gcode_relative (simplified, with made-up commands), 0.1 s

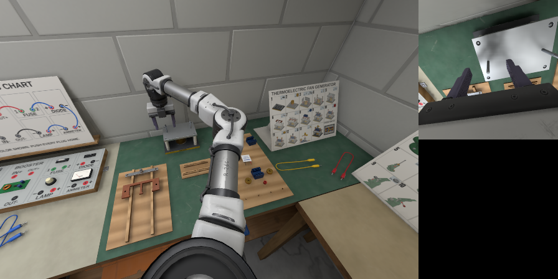R 860 107 127, 0 0 -100, 12 -99 0, 70. Base. Camera 252 -13 589, 72 -11 -69, -15 -99 0

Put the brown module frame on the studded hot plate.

G91 G1 X-5.7 Y2.0 Z13.5 A0.0 B0.0 C-0.7 S70.2
